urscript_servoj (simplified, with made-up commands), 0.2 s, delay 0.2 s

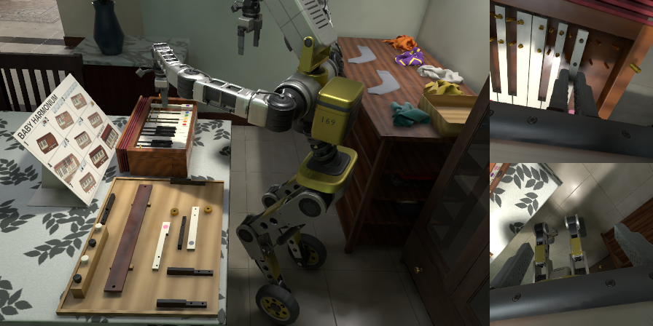R joints 140 40 -110 103 -50 96 -121, 370 -162 334, 0 0 -100, 0 -100 0, 110. L joints 93 8 -93 43 -86 91 66, 595 100 129, 0 1 -100, 53 -85 -1, 9. Torso joints 334. Base. Camera -300 1083 824, 37 -71 -60, -86 -50 6
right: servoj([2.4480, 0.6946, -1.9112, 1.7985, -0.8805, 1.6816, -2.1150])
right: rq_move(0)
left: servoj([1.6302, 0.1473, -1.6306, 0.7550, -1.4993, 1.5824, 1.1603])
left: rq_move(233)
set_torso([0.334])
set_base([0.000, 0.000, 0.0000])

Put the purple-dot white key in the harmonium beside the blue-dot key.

left: servoj([1.6107, 0.1526, -1.6364, 0.7646, -1.5064, 1.5615, 1.1558])
left: rq_move(254)
